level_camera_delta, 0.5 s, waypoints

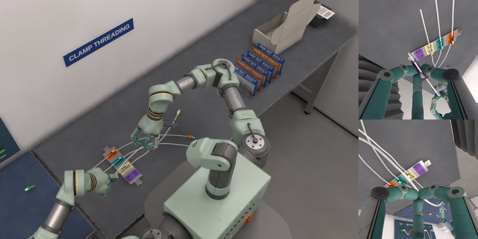R -117 1218 767, -29 91 -28, -30 -37 -88, 2, tips 0 -8 132, 8 4 133, -8 4 133. L -235 1242 631, 29 83 47, -77 -8 63, 9, tips 0 14 147, 9 -8 145, -9 -8 146. Base. Camera 1368, 1 81 59, 100 -2 0

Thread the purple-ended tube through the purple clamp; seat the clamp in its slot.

R501534501503500498499t500501499i499500500m502499499 L526523529501497499491t500495498i499503499m500504499 B500500500
